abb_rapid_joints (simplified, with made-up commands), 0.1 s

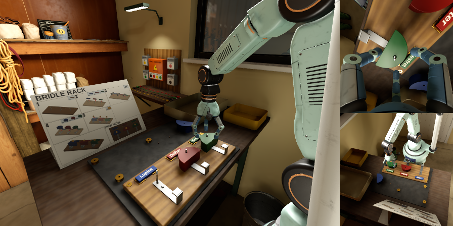R joints 9 1 118 2 52 -26, 350 -59 87, -6 0 -100, 96 27 -5, 71, tips 0 -44 146, 37 22 147, -38 21 147. Torso joints 132. Base. Camera -48 410 446, 75 -52 -41, -56 -83 0
MoveAbsJ [9.5,0.8,118.3,2.0,52.4,-26.2], v10, fine, tool0;
g_MoveTo 71.3;
Set_thumb [0.0,-43.8,146.5];
Set_index [37.5,21.9,146.7];
Set_middle [-38.1,21.5,146.8];
Set_torso [131.9];
Set_base [0.0,0.0,0.0];

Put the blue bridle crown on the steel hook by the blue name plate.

MoveAbsJ [9.3,-2.1,119.0,1.8,45.8,-43.2], v200, fine, tool0;
g_MoveTo 71.8;
Set_thumb [0.0,-44.2,146.5];
Set_index [37.3,21.3,147.0];
Set_middle [-38.5,21.5,146.7];
Set_base [-0.1,0.1,0.0];
